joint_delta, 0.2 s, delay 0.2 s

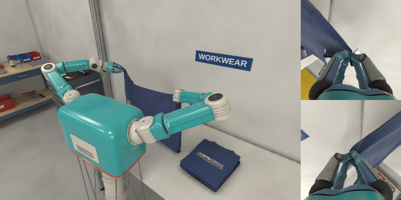R joints 106 82 -101 133 39 -38 -26, 502 -198 440, 79 39 -47, -55 79 -26, 0, tips 0 -3 122, 7 0 128, 0 10 126, -6 0 127. L joints 113 102 -98 122 -85 24 102, 504 297 547, 79 -49 -38, 56 82 11, 0, tips 0 2 123, 8 0 125, 0 -10 126, -7 0 126. Torso joints 559. Base. Camera -490 -671 1014, 71 51 -48, 56 -83 -4

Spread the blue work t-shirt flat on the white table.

R555436492412487451476500t500521484i457500465m500461466r539500467 L529417507414325514667500t500477482i464500469m500539467r538500467 T499
